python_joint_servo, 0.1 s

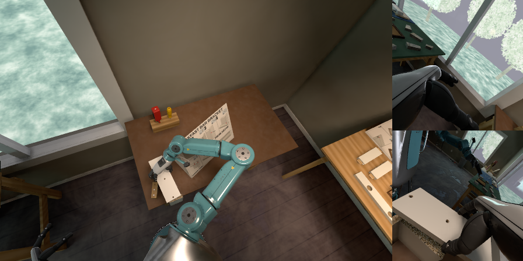R joints 76 108 -77 128 -55 56 132, 297 -349 974, -12 10 -99, 52 85 2, 69, tips 15 8 125, 20 92 128, 4 92 125. L joints 55 52 -59 121 -144 36 -59, 524 71 1016, 15 -94 -31, -95 -22 21, 96, tips 15 10 124, 21 -102 125, 4 -103 125. Torso joints 284. Base. Camera 103 -211 1910, 17 -43 -89, -87 -49 7
right.servo_j([1.333, 1.886, -1.349, 2.242, -0.968, 0.985, 2.304])
right.gripper.move(0.069)
right.move_thumb(0.015, 0.008, 0.125)
right.move_index(0.020, 0.092, 0.128)
right.move_middle(0.004, 0.092, 0.125)
left.servo_j([0.966, 0.907, -1.024, 2.119, -2.521, 0.625, -1.023])
left.gripper.move(0.096)
left.move_thumb(0.015, 0.010, 0.124)
left.move_index(0.021, -0.102, 0.125)
left.move_middle(0.004, -0.103, 0.125)
torso.move(0.284)
base.move(0.000, 0.000, 0.000)

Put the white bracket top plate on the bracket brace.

right.servo_j([1.288, 1.928, -1.427, 2.231, -0.992, 0.909, 2.273])
right.gripper.move(0.054)
right.move_thumb(0.017, 0.052, 0.114)
right.move_index(0.020, 0.069, 0.128)
right.move_middle(0.004, 0.070, 0.122)
left.servo_j([0.966, 0.906, -1.025, 2.118, -2.519, 0.625, -1.024])
left.move_thumb(0.015, 0.010, 0.123)
left.move_index(0.021, -0.104, 0.126)
